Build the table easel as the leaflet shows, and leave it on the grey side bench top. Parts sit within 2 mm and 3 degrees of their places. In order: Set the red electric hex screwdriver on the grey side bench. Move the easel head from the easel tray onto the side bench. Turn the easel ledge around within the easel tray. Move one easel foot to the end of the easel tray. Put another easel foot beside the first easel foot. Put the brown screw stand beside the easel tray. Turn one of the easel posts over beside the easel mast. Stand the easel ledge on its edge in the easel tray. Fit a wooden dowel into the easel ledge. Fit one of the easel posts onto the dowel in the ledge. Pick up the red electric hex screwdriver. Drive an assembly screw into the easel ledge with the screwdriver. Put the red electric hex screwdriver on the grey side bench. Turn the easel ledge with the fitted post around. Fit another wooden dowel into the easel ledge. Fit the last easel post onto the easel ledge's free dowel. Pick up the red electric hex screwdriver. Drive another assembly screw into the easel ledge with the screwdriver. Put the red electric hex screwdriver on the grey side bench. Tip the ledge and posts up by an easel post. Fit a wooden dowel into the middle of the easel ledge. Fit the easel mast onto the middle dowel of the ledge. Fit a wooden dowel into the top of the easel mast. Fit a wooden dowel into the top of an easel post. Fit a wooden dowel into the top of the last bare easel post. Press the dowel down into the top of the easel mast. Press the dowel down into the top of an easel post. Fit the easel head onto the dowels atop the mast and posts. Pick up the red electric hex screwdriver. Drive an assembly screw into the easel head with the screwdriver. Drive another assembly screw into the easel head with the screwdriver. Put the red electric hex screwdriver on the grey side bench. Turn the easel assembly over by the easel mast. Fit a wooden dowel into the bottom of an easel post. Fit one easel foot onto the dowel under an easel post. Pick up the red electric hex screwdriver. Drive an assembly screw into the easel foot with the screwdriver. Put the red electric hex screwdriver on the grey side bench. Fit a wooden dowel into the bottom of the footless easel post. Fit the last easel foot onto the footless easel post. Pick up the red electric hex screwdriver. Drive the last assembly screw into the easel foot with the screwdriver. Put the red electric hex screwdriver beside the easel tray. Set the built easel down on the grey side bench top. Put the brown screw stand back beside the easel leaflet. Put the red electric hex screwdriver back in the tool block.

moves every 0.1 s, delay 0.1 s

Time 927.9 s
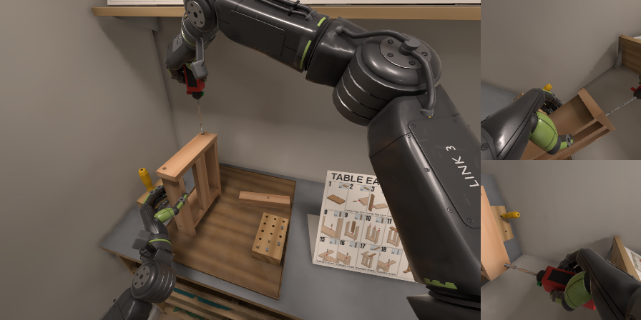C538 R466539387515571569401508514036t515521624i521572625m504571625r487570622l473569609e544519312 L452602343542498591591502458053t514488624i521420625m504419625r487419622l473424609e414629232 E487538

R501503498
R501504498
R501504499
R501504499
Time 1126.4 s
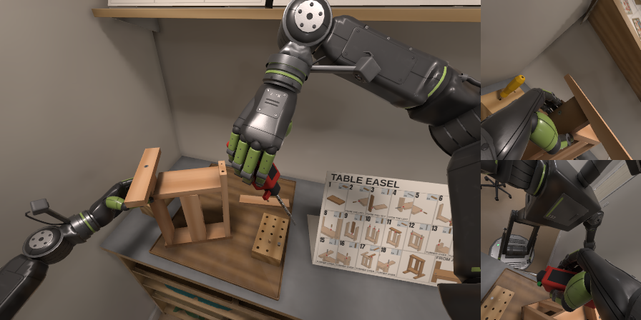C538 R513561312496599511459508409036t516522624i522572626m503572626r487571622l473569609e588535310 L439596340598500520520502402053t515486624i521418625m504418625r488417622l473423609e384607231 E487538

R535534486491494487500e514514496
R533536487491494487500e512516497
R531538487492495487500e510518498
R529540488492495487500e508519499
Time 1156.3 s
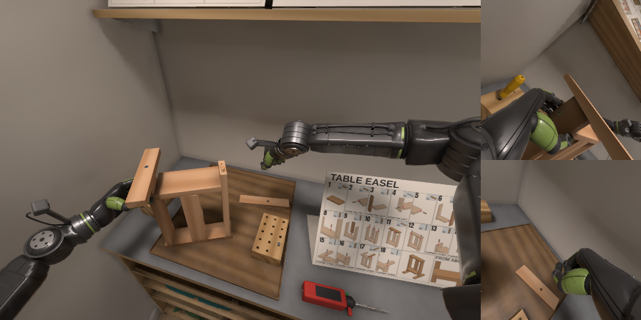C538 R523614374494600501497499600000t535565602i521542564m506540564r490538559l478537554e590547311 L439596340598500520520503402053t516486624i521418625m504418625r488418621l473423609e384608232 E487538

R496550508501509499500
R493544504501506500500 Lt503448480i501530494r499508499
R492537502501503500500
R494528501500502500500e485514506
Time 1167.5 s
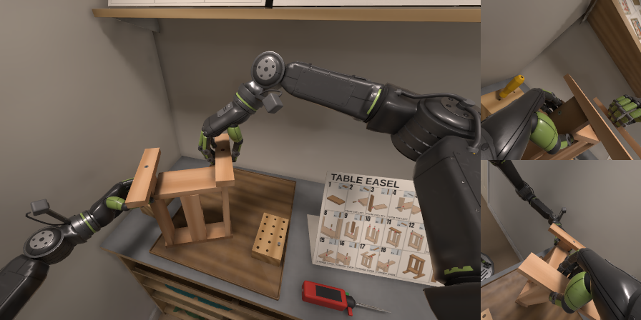C538 R486574343498600497401497484033t515517624i521565625m504565625r488565622l473560609e576539316 L439596340598500520520503402053t515486624i521418626m504418625r487418621l473423609e384608232 E487538

R499507499500495499500
R500504499501496499500
hold
hold
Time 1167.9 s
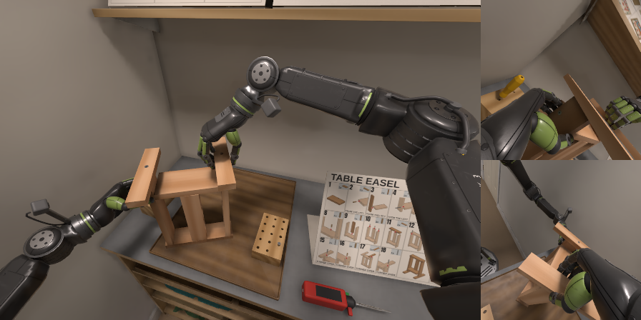C538 R486576343499600498402499478033t515517624i521565625m504565625r488565622l473560609e575540317 L439596339598500520520503402053t515486624i521418626m504418625r487418621l473423609e384608232 E487538

R501499499
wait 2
R501500499
R501501498499501500500
R501501498
R501501499
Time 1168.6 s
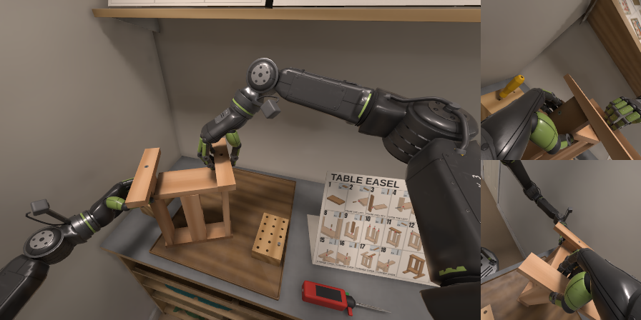C538 R486577343499600497402498479033t515517624i521565625m504565625r488565622l473560609e575541317 L439596339598500520520503402053t515486624i521418626m504418625r487418621l473423609e384608232 E487538

R501502500500501501500
R501503499
R501502499500500500500
R501502499
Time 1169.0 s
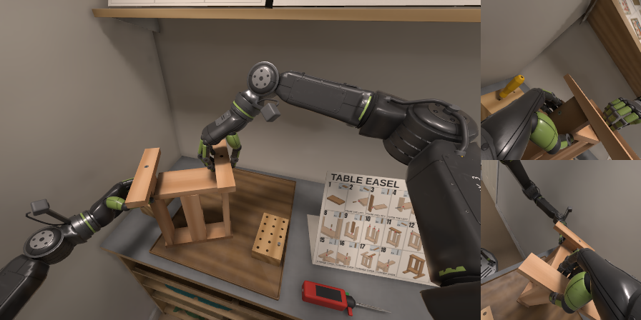C538 R486578343499600497402498480033t514517624i521565625m504565625r488565622l473560609e575541317 L439596339598500520520503402053t515486624i521418626m504418625r487418621l473423609e384608232 E487538

R501503499
R501504499
R501505499e500500500
R501506499
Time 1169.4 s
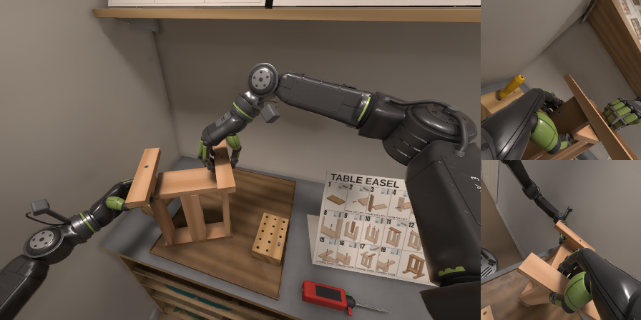C538 R486579343498600497402498480033t514517624i521565625m504565625r488565622l473560609e575541317 L439596340598500520520503402053t515486624i521418626m504418625r487418621l473423609e384608232 E487538

hold
R501499500500500500500 L501499500500500500500
hold
R501499499
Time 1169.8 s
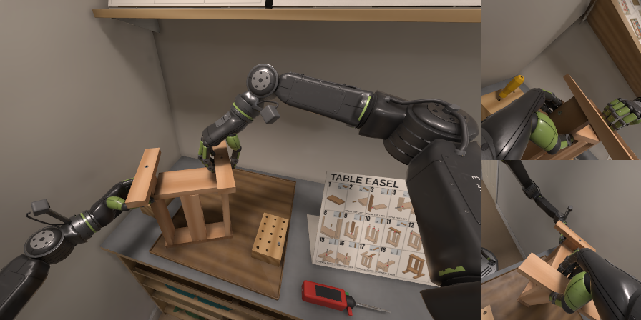C538 R486579343499600497402498480033t514517624i521565625m504565625r488565622l473560609e575541317 L439596340598500520520503402053t516486624i521418626m504418625r487418621l473423609e385608232 E487538

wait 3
Rt501548481i499475490m501486495l500499500
R501501499t502551478i499473489m501485494r501491497
R501503499t503552477
R501505499i501472488l500498500 L501499499
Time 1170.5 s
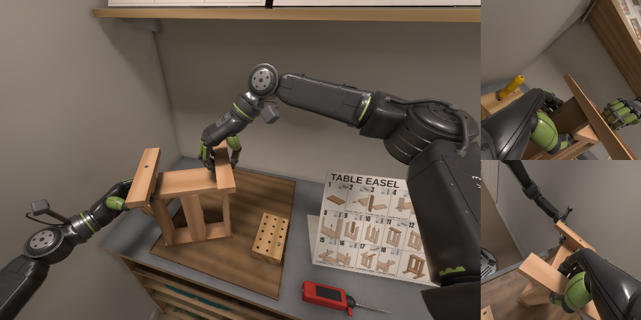C538 R486579343498600497402498480033t514517624i519565625m504565625r488565622l472560609e575541317 L439596340598500520520503402053t516486624i521418626m504418625r487418621l473423609e385608232 E487538

R501506499
R500508500l501499500
R500510501i504471488l500502500
R501510501
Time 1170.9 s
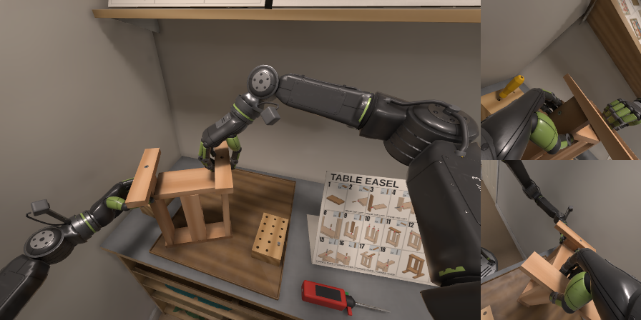C538 R486580343498600497402498480033t514517624i516565625m504565625r488564621l473559609e575542317 L439596340598500520520503402053t515486624i521418626m504418625r487418621l473423609e384608232 E487538

R501511500l500501500
R501512500i498473489r500492497l500498500 Lt504448480r501508499
R501513499
Rt507553476i497472488r500494498
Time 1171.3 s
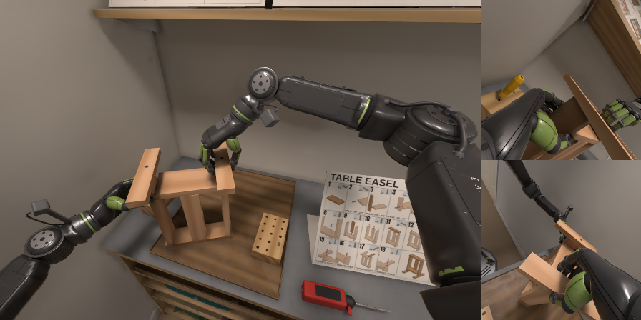C538 R486580343498600498402498480033t514517624i523565625m505565625r488564621l473560609e576542317 L439596340598500520520503402053t515486624i521418626m504418625r487418621l473423609e384608232 E487538

R501512500l500499500
hold
Rl501501500
R501510500
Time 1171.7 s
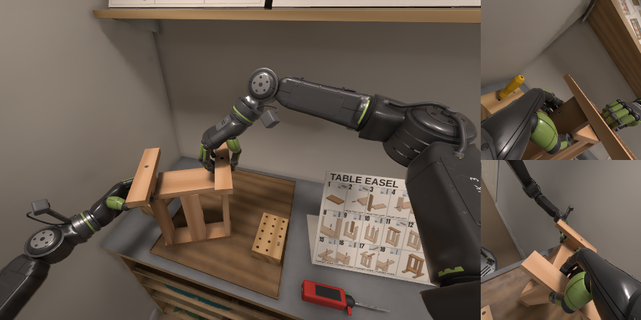C538 R486581343498600498402498480033t516517624i515565625m504564625r488563621l472559609e575543318 L439596340598500520520503402053t515486624i521418626m504418625r488418621l473423609e384608233 E487538

R501506499498498499500
R502502499499497500500
R502501499r500495499l500499500
R501502498t502539487i504478492m500490496r500497499
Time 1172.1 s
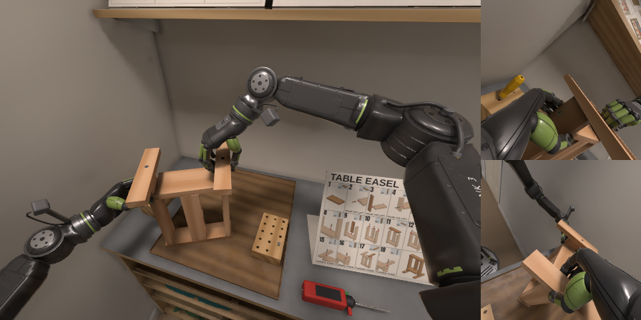C538 R486580343498600497403498477032t517518624i515566625m504565625r488563621l473560609e575543317 L439596340598500520520503402053t515486624i521418626m504418625r488418621l473423609e385608232 E487538

R501502498t500512498i502494498m500497499r500499500l500499500
Rt500499500i499501500m500501500r500501500l500502500
Rt500497500i498503500m501503500r500504500l500505500
Rt500496500i499505500m501505500r500507500l500508500
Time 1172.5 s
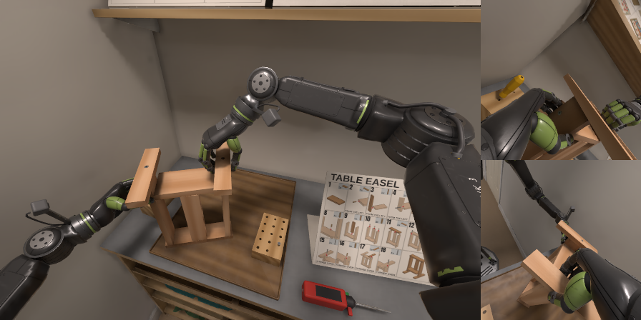C538 R486581343498600497403498477037t517515624i515567625m503566625r487564621l473560609e575543317 L439596339598500520520503402053t515486624i521418626m504418625r488418621l473423609e384608232 E487538

Rt499489499i501517500m501517500r500518500l499521501
Rt498488500i501519500m500518501r500517501l499525500
Rt498493500i503514500m500515500r500516500l500516500
Rt499499501i503506500r500509500l502506499
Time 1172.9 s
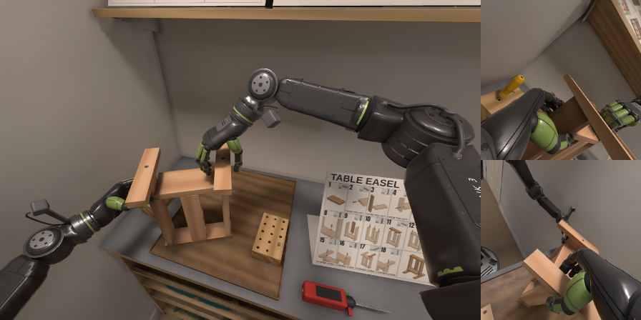C538 R486581342498600497403498477066t516504624i516585626m504584626r487582622l471585610e575543317 L439596339598500520520503402053t515486624i521418626m504418625r488418621l473423609e384608232 E487538

Ri504502500l501502499
Rl500503499
Rt500501500
hold
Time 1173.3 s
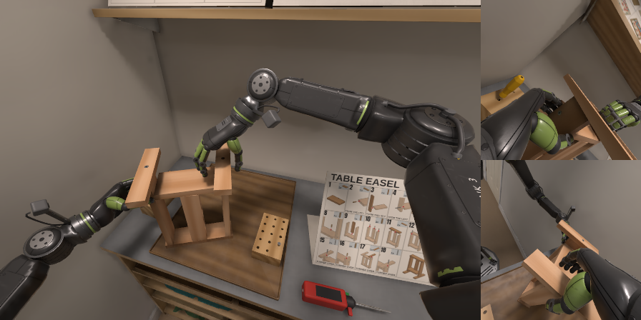C538 R486581342498600497403498477069t515504625i521589626m504589625r487589622l472590609e576543317 L439596339598500520520503402053t515486624i521418626m504418625r488418621l473423609e384608231 E487538

hold
R501499498i500499500m500499500r500499500l500499500
R502498492500502500500t500504500i500496500m500495500r500495500l500493501
R503498485500504500500i500496500
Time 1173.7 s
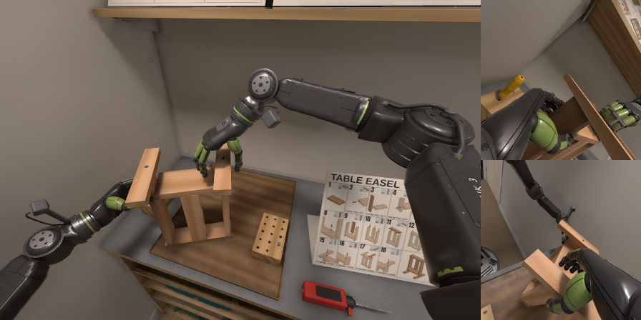C538 R486581341498600497402498478066t516506625i521587626m504587625r487587622l472588609e577543317 L439596339598500520520503402053t515486624i521418626m504418625r488418621l473423609e385608231 E487538

R504497482500506500500t499504500i500496500m500495500r500495500
R504497481500506500500t499504500i500496500m500497500e512492494
R504497480500505500500e513492493
R504497481500505500500t500502500m500499500e511494494
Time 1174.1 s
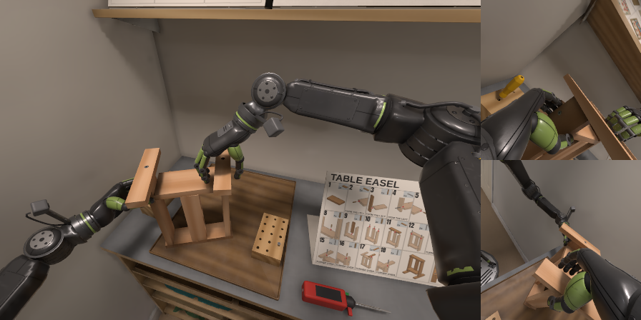C538 R488581333499600497401498486056t515511625i521582626m504582625r487582622l472584610e582540314 L439596339598500520520503402053t515486624i521418626m504418625r488418621l473423609e384608232 E487538

R503498484500505500500t501507500i500496500m500497500e509496495
R502497486500504501500t500502500i500498500m500499500e506496496
R502498490499503500500t500499500i500501500
R502499494499502500500m500501500
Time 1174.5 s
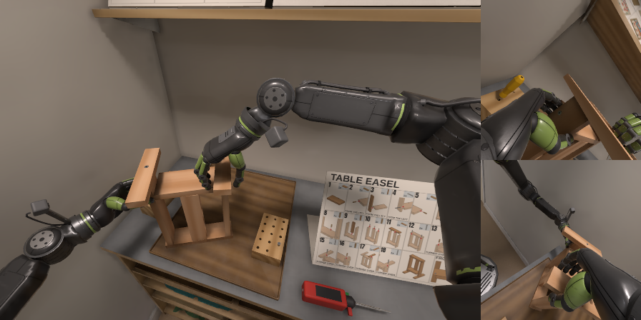C538 R488580328498600497400498493051t515514625i521580626m504580625r487582622l472584610e585538312 L439596340598500520520503402053t515486624i521418626m504418625r488418621l473423609e384608232 E487538

R501499497
R501499498
hold
Rt500505500i500495500m500495500r500495500l500496500
hold
Rt500505500i500495500m500495500r500495500l500497500
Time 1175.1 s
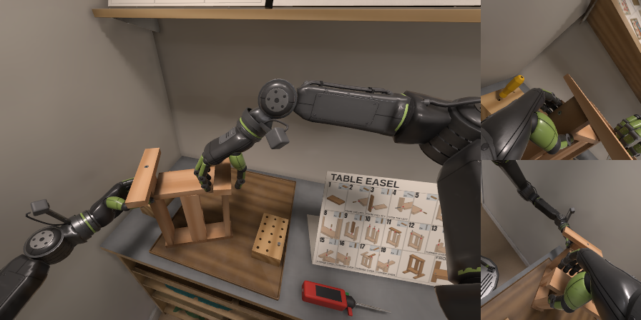C538 R488580327498600496400498494049t515515625i521579626m504578625r487579622l472581610e586538312 L439596340598500520520503402053t515486624i521418626m504418625r488418621l473423609e384608232 E487538

Rt500504500i500495500m500495500r500495500l500497500
Rt500504500i500494500m500495500r500495500l501497500
Rt500505500i500494500m500495500r500495500l501496500
Rt500505500i500499500m500500499r500495500l500497500
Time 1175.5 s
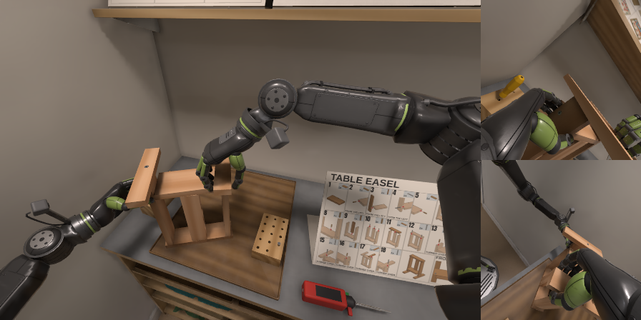C538 R488580327498600496400498494038t515520625i521573626m504573626r487573622l472577610e586538312 L439596340598500520520503402053t515486624i521418626m504418625r488418621l473423609e384608232 E487538

Rt500503499i500498499m500499499l500492500
Rt501509498i500495499m500497499r500498499
Rt501514497i500492498m500495499r500497499
Rt501515497i500492498
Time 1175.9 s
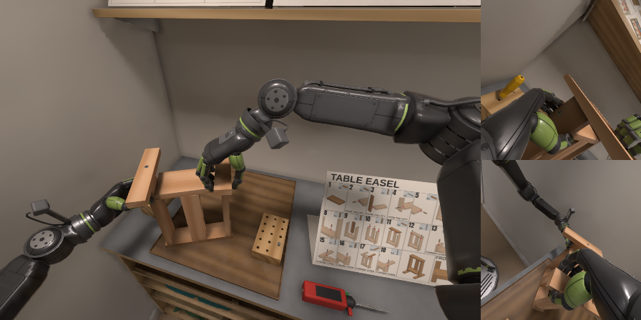C538 R488580327498600496400498493036t515521624i521572625m504572625r487572622l473569610e586538312 L439596340598500520520503402053t515486624i521418626m504418625r488418621l473423609e385608232 E487538

Ri500492498m500495499r500498499l500499500
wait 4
R502499499
hold
hold
R503499500500497500500
R505499500500495500500
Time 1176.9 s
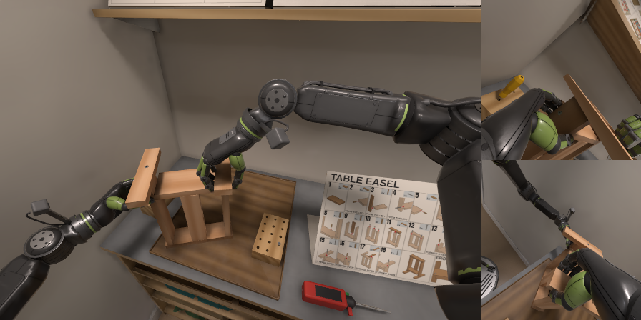C538 R489580327498600496400498492035t515521624i521572625m504572625r487572621l472568610e586539312 L439596340598500520520503402053t515486624i521418626m504418625r488418621l473423609e385608232 E487538

R505499500501494500500
R505499499501495500500
R504499499500496500500
hold
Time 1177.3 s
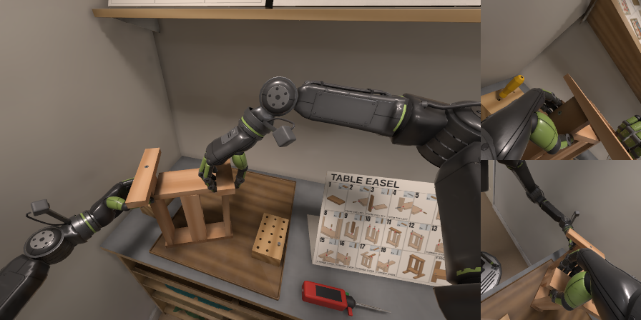C538 R490580327498600497401498484035t515521624i521572625m504572625r487572621l472568610e586540312 L439596340598500520520503402053t515486624i521418626m504418625r488418621l473423609e385608232 E487538

R502499500500499500500
hold
R502499499
hold
hold
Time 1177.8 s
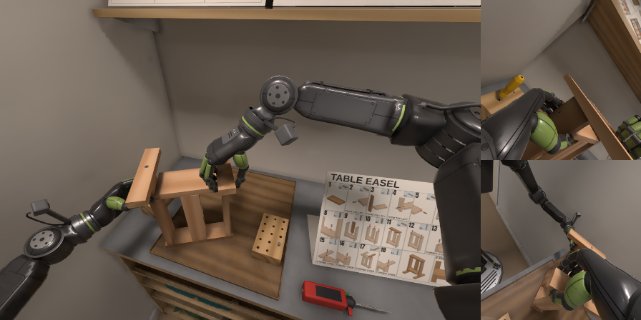C538 R490580327498600497402498482037t515521625i521572625m504573625r487573622l472568610e586540312 L439596340598500520520503402053t515486624i521418626m504418625r488418621l473423609e385608232 E487538

Rt501511498i499494499m500496499r501499500
Rt500504500i500498500m500499500r500499500
Rt500499500i500501500m500501500r500501500l500501500
Rt500497500i500503500m500503500r500503500l500504500
Rt500495500i500505500m500505500r500505500l500506500
Rt500492500i500509500m500508500r500508500l500515500
Ri500506500m500506500r500506500
Rl500507499
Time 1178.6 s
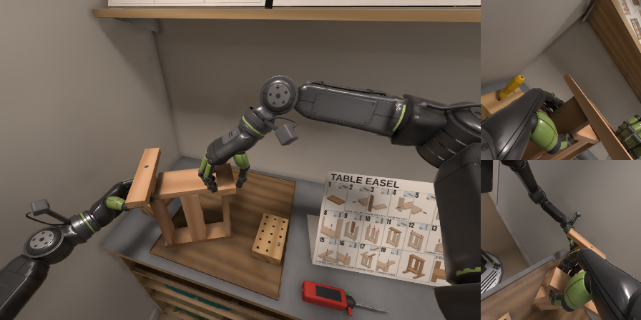C538 R491580327499600497402498483051t515514625i521580625m504580626r487580622l472581610e586540312 L439596340598500520520503402053t515486624i521418626m504418625r488418621l473423609e384608232 E487538

Rt500499500
hold
hold
hold
R500489499
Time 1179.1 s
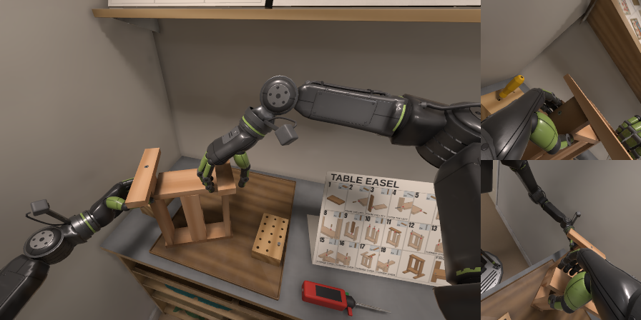C538 R491580327498600497402498483054t515512625i521581625m504582625r487582622l472584609e586540312 L439596340598500520520503402053t515486624i521418626m504418625r488418621l473423609e384608232 E487538

R501478499t500501500m500499500
R504471497499499499500
R509472494498497499500e500486496
R522484487497493497500e508494494
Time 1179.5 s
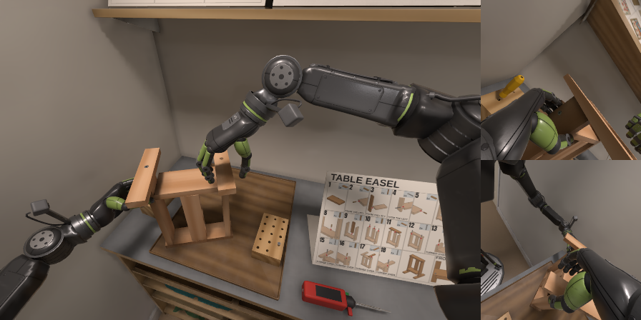C538 R492569326500600495402499481053t515513625i521581625m504581626r487582622l472584609e586536311 L439596339598500520520503402053t515486624i521418626m504418625r488418621l473423609e385608232 E487538

R535498480495489495500e516505493
R541508476493486494500e518510493
R542512476492485493500e517511493
R539518479492484493500e513512495
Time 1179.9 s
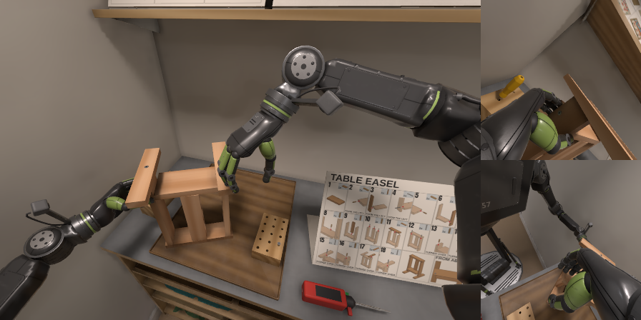C538 R508571317510599487407504462053t515513625i521581625m504581626r487582622l472584609e593539308 L439596340598500520520503402053t515486624i521418626m504418625r488418621l473423609e384608232 E487538

R534524482492484493500
R529530485491484492500
R527535487491484492500
R525537489492484492500
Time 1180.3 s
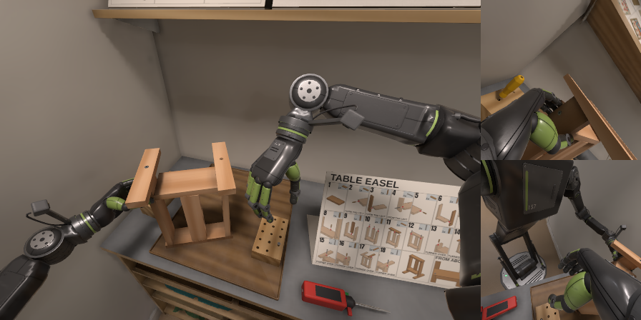C538 R522584310524595479420507440053t515513625i521581625m504581626r487582622l472584609e596546307 L439596340598500520520503402053t515486624i521418626m504418625r488418621l473423609e384608232 E487538

R524537489493484493500e497516504
R524537489492484493500e496513504
R524537489492484493500
R524537489493485493500
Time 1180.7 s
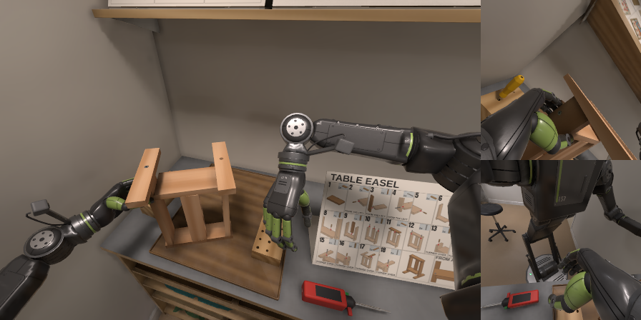C538 R533600306539589476437506422053t515513625i521581625m504581626r487582622l472584609e595552309 L439596340598500520520503402053t515486624i521418626m504418625r488418621l473423609e384608232 E487538

R525538488493484493500
R526538488492484493500
R527538489493485493500
R527539489493485493500e493518503
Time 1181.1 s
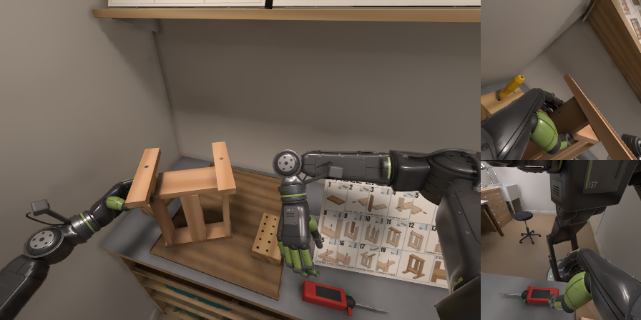C538 R545617301554581477458502409053t515513625i521581625m504581626r487582622l472584609e594561309 L439596340598500520520503402053t515486624i521418626m504418625r488418621l473423609e384608232 E487538

R527539489493485493500e492518503
R525536490493486494500e493518502
R522530491495488495500e494516501
R517523493496490496500e494513501
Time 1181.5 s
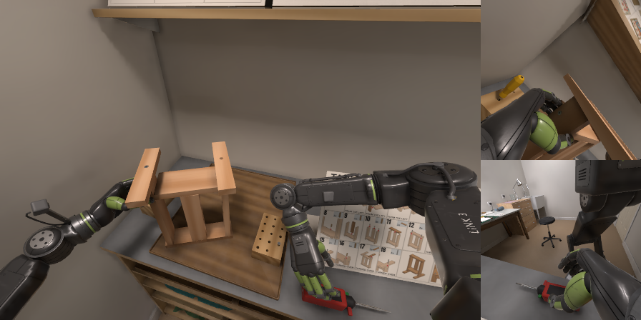C538 R556633297565573481478495403053t515513625i521581625m504581626r487582622l472584609e591569310 L439596340598500520520503402053t515486624i521418626m504418625r488418621l473423609e384608232 E487538

R512516495497493497500e495509501
R508510496498496498500
R505505498
R502502499500499500500
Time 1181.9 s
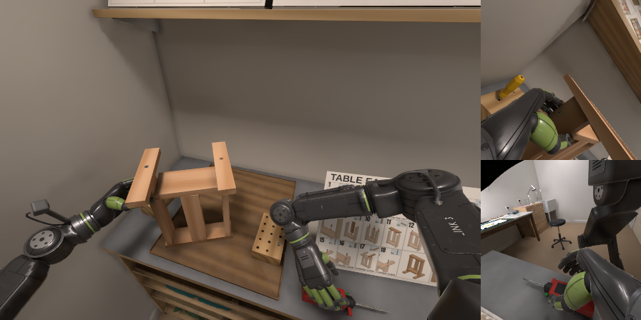C538 R560638296569570484484492402053t515513625i521581625m504581626r487582622l472584609e590572310 L439596340598500520520503402053t515486624i521418626m504418625r488418621l473423609e384608232 E487538

hold
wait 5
R500500499
hold
hold
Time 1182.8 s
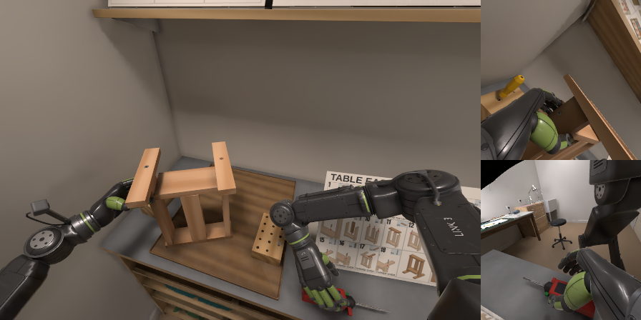C538 R560638296569570484485493401053t515513625i521581625m504581626r487582622l472584609e589572311 L439596340598500520520503402053t515486624i521418626m504418625r488418621l473423609e384608232 E487538

hold
R500508498
R499517497
R499522497
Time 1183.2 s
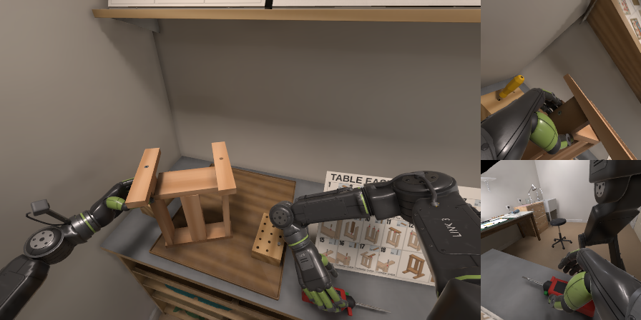C538 R560642296569570484485492401053t515513625i521581625m504581626r487582622l472584609e588574311 L439596340598500520520503402053t515486624i521418626m504418625r488418621l473423609e384608232 E487538

R500522497
R500519498
R500515499
R500510499
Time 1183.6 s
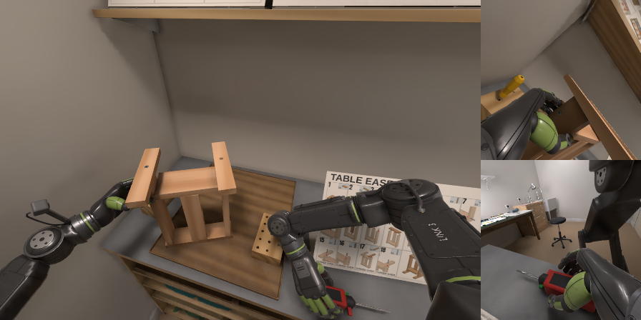C538 R559651295569570484485492401053t515513625i521581625m504581626r487582622l472584609e585579311 L439596340598500520520503402053t515486624i521418626m504418625r488418621l473423609e384608232 E487538

R501505499
R501502499
hold
hold
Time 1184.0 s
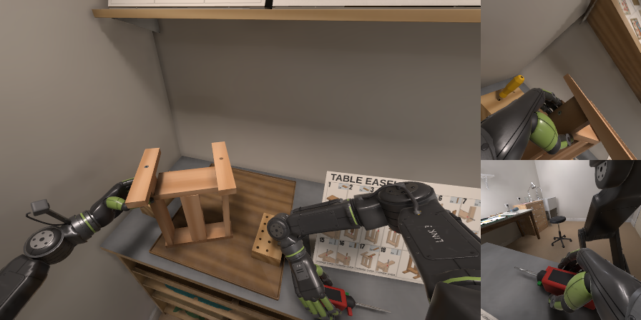C538 R559653295569570484485492401053t515513625i521581625m504581626r487582622l472584609e585580311 L439596340598500520520503402053t515486624i521418626m504418625r488418621l473423609e384608232 E487538

Rt500505500i500495500m500495500r500495500l500494500
hold
Rt500505500i500495500m500495500r500495500l500495500
Rt500504500i500495500m500495500r500495500l500494500
Rt500504500i500495500m500495500r500495500l500494500
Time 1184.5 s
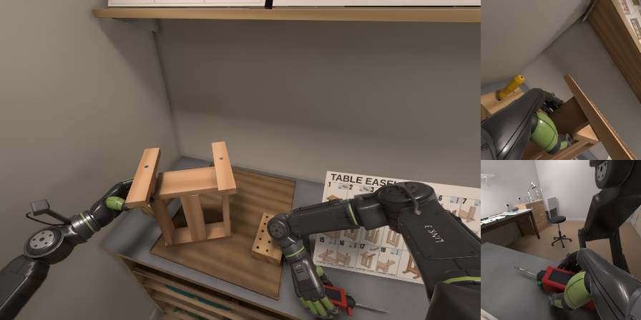C538 R559653295569571484485492401041t515519625i521576625m504574626r487575622l472576609e585580311 L439596340598500520520503402053t515486624i521418626m504418625r488418621l473423609e384608232 E487538

Rt500504500i500501500m500494500r500495500l500495500
Rt501507499i500496499m500498499r500495500l500497500
Rt502523494i500487497m501494497
Rt504537487i499479495m501490496r500495499
Rt504540484i499477494m501488496r501493498
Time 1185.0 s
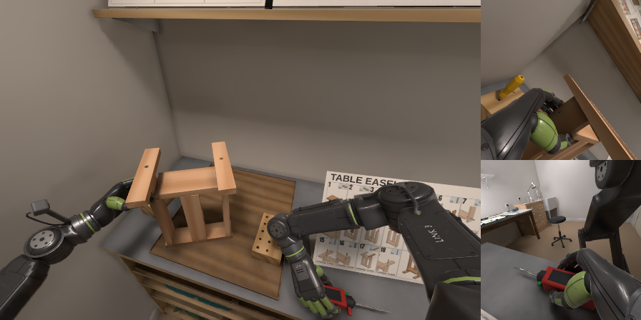C538 R559653295569571484485492401036t515522624i521574625m504573625r487571622l472571609e585580311 L439596340598500520520503402053t515486624i521418626m504418625r488418621l473423609e384608232 E487538

Rt504540484i499476494m500486496l500498500
hold
hold
Ri500476493
